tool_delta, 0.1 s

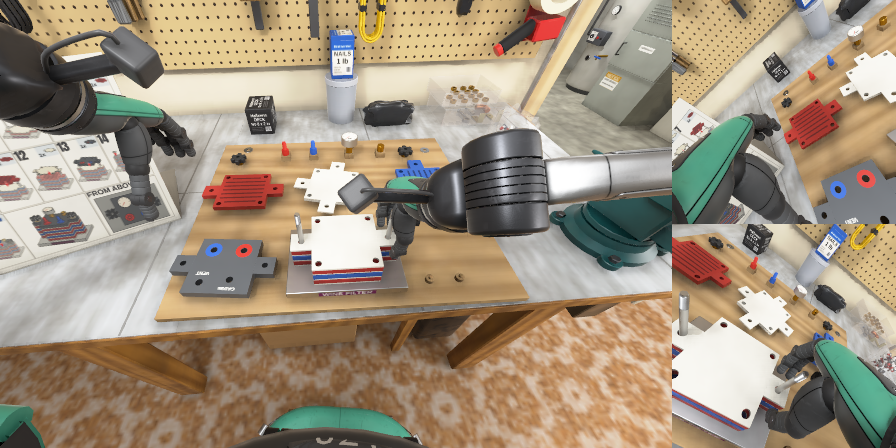R 84 311 253, -7 100 3, -7 -3 100, 46, tips 15 16 124, 24 78 126, 7 78 126, -10 40 66, -21 39 59. L -230 225 284, 0 100 0, 6 0 -100, 96, tips 15 20 119, 21 -114 119, 4 -115 120, -12 -115 117, -28 -112 97. Base. Head 3 44. Camera 392, 0 75 66, 100 0 0

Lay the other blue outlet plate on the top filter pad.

R498502488500499500501t500500500i500500500m500500500r500500500l500501499 L502499489500500500500t500500500i500500500m500501500r500500500l500500500 B500500500 E500499
